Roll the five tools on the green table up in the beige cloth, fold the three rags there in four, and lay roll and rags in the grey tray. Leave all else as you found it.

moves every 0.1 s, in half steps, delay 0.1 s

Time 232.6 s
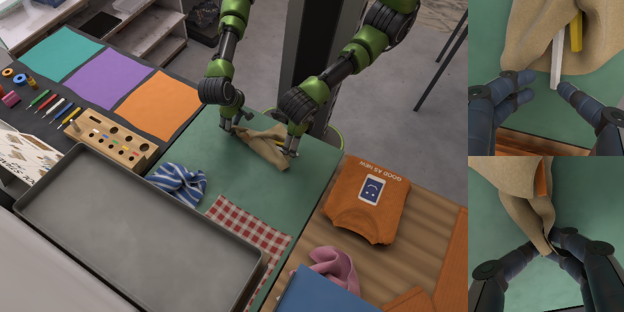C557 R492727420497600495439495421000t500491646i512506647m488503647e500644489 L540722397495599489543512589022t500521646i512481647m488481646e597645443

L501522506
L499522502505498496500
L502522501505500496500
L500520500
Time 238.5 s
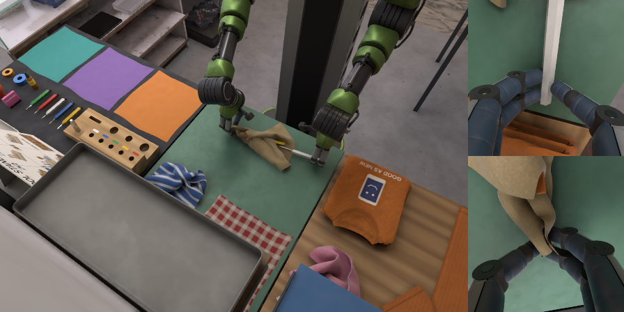C557 R492727420497600495439495421000t500491646i512506647m488503647e500644489 L560727390494599489541512590008t500513645i512488647m488488647e601644449

hold
L502482497494506501500
L505466494492512501500
L504460491489518502500
L501468486490518503500
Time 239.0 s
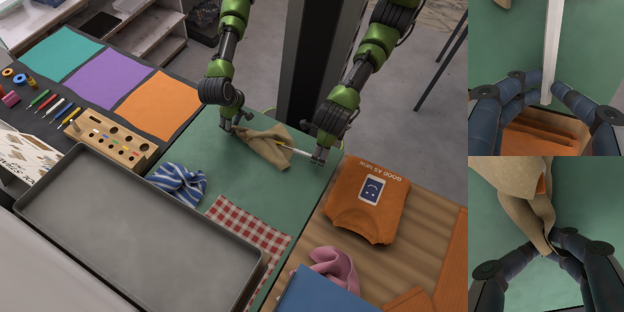C557 R492727420497600495439495421000t500491646i512506647m488503647e500644489 L560722389493599486546516587008t500513645i512488647m488488647e603644451

L489480472493514502500
L477492455
L462498431501502498500
L448500410
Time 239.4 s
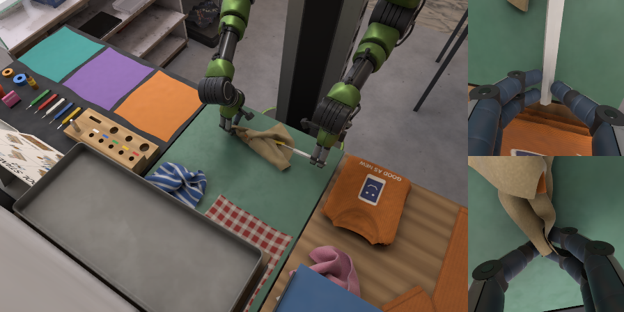C557 R492727420497600495439495421000t500491646i512506647m488503647e500644489 L557720382491598484551519584008t500513645i512488647m488488647e599645446

L438500393504500498500
L434500385
R500498503 L436500386504500498500
L440502394
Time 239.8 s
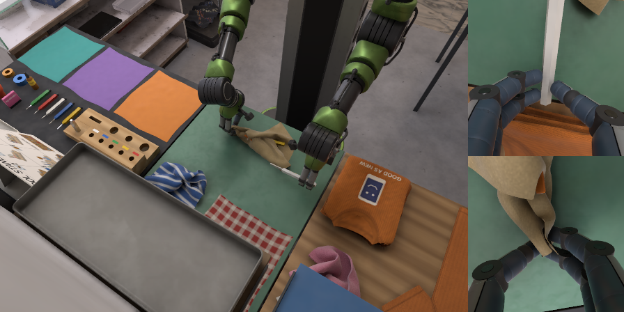C557 R492727420497600495439495421000t500491646i512506647m488503647e500644489 L547721365492599486551516584008t500513645i512488647m488488647e590643431

L452502414
L466502436501500498500
L481506463505500496500
L489510482508500496500
